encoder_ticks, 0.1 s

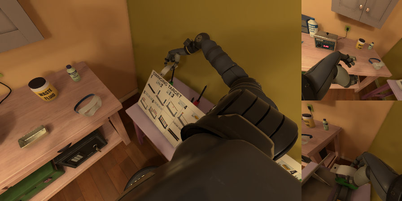R joints 5 62 11 77 92 -70 -13, 495 -522 224, -2 45 -89, 100 2 -1, 18, tips 15 25 124, 15 70 125, 6 45 63, -10 43 56, -22 42 51. L joints 19 104 -57 121 48 13 97, 428 331 277, 20 -79 -58, -97 -25 1, 38, tips 15 -20 124, 24 -73 126, 6 -73 125, -10 -40 66, -21 -39 59. Torso joints 770. Base. Head -40 54. Camera 106 -47 710, 44 -37 -81, -64 -76 0
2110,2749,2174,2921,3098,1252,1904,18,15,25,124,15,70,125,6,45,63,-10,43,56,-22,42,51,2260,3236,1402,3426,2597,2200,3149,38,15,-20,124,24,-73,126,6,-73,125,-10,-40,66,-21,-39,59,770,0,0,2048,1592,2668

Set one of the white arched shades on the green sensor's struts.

2113,2742,2168,2912,3095,1256,1895,3,16,39,121,17,56,122,6,44,63,-11,42,56,-22,42,50,2260,3235,1403,3427,2597,2197,3149,38,14,-20,124,24,-73,126,6,-73,125,-10,-40,66,-21,-39,59,770,0,0,2048,1592,2668
